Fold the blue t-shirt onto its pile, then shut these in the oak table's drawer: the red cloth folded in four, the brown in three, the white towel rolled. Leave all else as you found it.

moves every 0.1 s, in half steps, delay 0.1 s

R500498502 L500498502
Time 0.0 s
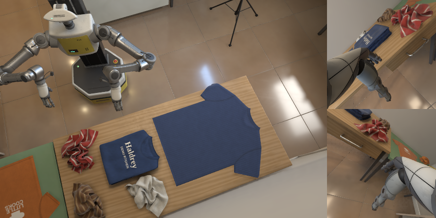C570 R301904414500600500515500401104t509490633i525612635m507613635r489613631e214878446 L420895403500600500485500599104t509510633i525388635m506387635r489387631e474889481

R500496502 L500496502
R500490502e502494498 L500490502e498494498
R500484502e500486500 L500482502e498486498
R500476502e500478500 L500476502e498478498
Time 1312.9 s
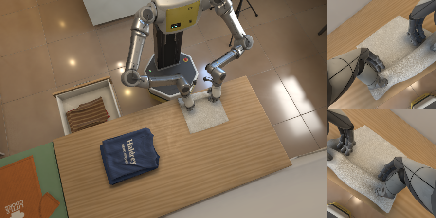C570 R548907405498595532539530413033t515526634i525575635m506575635r488576631e452828416 L586907419482595526477470592032t515474634i525425636m507425636r488425631e644860500

R500502504513500506500 L497502506516500504500
R497500512 L497500512m500499500
R494498515 L496500518500500500500
R494498517 L494500519
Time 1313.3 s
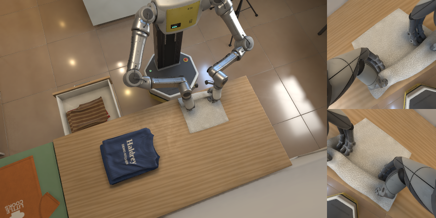C570 R548908406495590543538541417032t515526634i525575635m506575635r488576631e455825414 L586908420478590537478458588032t515474634i525425636m507426635r488425631e643858497

R494500515 L494500517
R494500515 L496500516
R496498516 L496500516m500499501
R496498516 L494500515t500499501
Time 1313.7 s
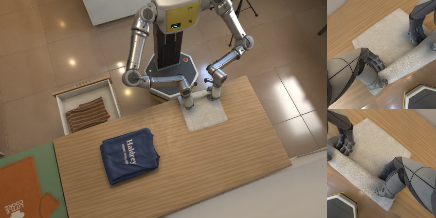C570 R547908410495591542538541417032t515526634i525575635m506575635r488576631e453826415 L585908423478590537478459589033t514474634i525425636m507425635r488425631e644860499

R494500515m501500500 L494500515i500500499
R494498515r500499500 L496500516t500499500i500501499
R497490512492500497500 L496492514492500497500
R497482508485498494500 L497484510483500494500
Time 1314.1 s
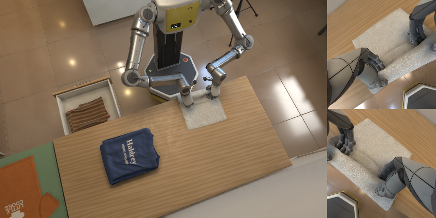C570 R546907413495591541538540417032t515526634i525575635m507575635r488575631e451826416 L584907426478591536478459589032t515474635i525425635m507425636r488424631e645861502

R497478508479500491500m499500500 L497478508479500493500i500500501
R499478510479500491500e485506506 L497478508479500493500m500501500
R499480508479500493500e489504505 L497480506479500493500
R497480506479500493500t500498500i500502500m500502500r500502500 L497480506479500493500t500501500i500499500m500500499r500499500
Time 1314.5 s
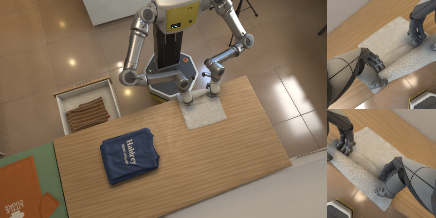C570 R545903413500596527540524412032t515526634i525575635m506575635r488575631e447828417 L584903427483596521476475594032t515474634i525425636m507425636r488424631e646862506

R494488515477500491500t499495500i500505500m500505500r500506500 L496486516477500491500t499504500i500496500m500495500r500496500
R491494525475500491500t499494500i500506500m500506500r500507500 L491492525475500491500t499506500i500493500m500493500r500493500
R490494529475500491500i500505500 L489494529475500491500m500494500e502518534
R490496531475500491500 L489496529475500491500e500518534
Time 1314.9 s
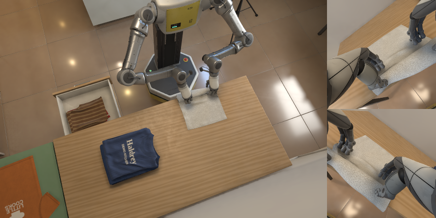C570 R544901415505599511541508409040t514523634i525579635m506579635r488580631e444832420 L583901429489599506475492597039t514477634i525422636m507421636r488421631e646865511

R490498531475500493500 L490498529475500491500e497520538
R492498529475500493500t500499500m500501500 L490498529475500491500i500501500m500501500r500501500
R493504523473500491500t499497500i500503500m500503500r500503500 L493502523473500491500t499503500i500498500m500497500r500498500
R494510517471500489500e495538524 L494510517471500490500
